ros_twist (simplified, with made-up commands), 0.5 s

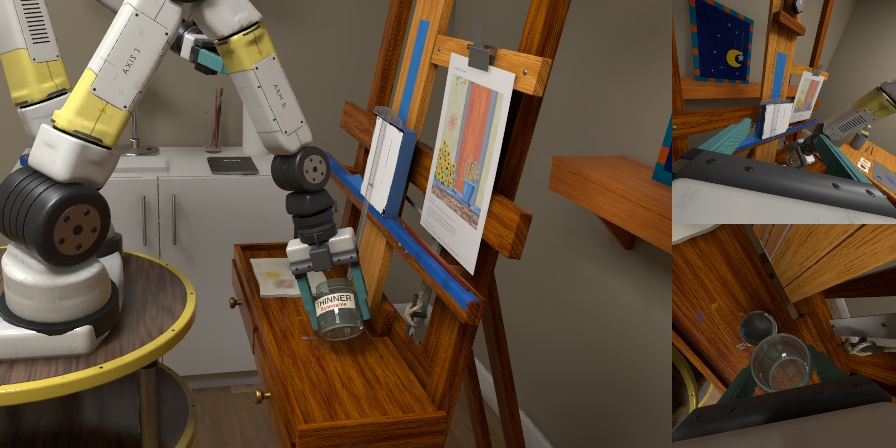R 524 -112 890, 27 -10 -96, 91 -28 29, 76. L 421 196 1258, 67 -70 -24, -71 -70 6, 110. Camera 211 -1227 1432, 24 92 -31, 97 -24 5

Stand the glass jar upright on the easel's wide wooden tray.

right_twist: {linear: {x: 0.000, y: -0.034, z: 0.038}, angular: {x: 0.52, y: 0.00, z: -0.01}}
right_gripper: {position: 0.058}
left_twist: {linear: {x: 0.000, y: -0.002, z: 0.000}, angular: {x: 0.00, y: 0.00, z: 0.00}}
left_gripper: {position: 0.110}
